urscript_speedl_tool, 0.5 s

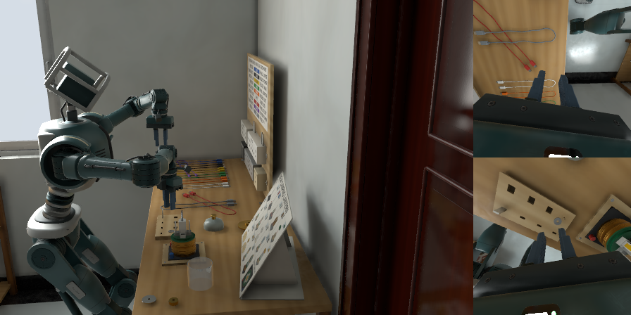R -264 688 1674, 0 100 -1, 74 0 -67, 25. L -335 524 1988, 0 100 0, -99 0 14, 27. Base. Camera 805, 0 29 96, 100 1 0

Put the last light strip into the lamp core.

speedl(in_tool([0.050, -0.117, 0.030, 0.00, 0.00, 0.72]), a=5) # right
rq_move(197) # right
speedl(in_tool([0.000, 0.000, 0.000, 0.00, 0.00, 0.00]), a=5) # left
rq_move(193) # left
set_base([0.000, 0.000, 0.000])
